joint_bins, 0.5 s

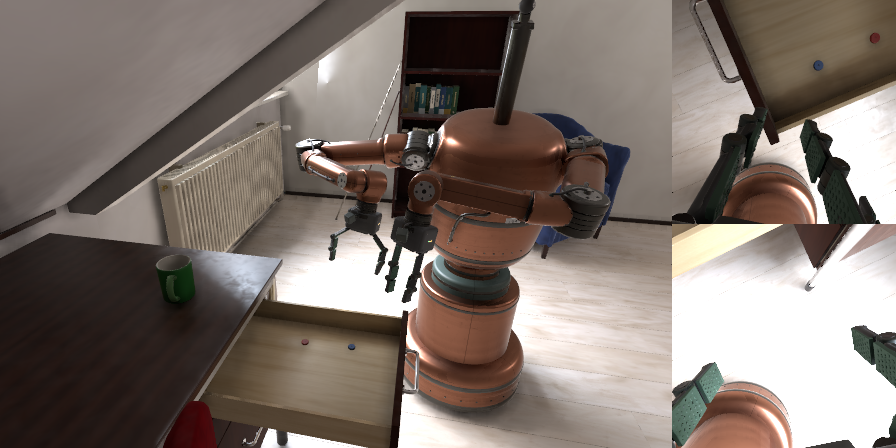R joints -13 81 24 138 -111 88 -129, 382 -409 99, 21 -14 -97, -19 -98 10, 138. L joints 100 8 -67 86 74 -89 60, 581 -261 168, 13 -15 -98, -60 -80 4, 43. Torso joints 177. Camera 1453 -246 742, -89 -18 -42, -20 98 1

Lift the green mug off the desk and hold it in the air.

117 115 174 104 109 116 103 255 150 91 134 49 133 157 34 75 128
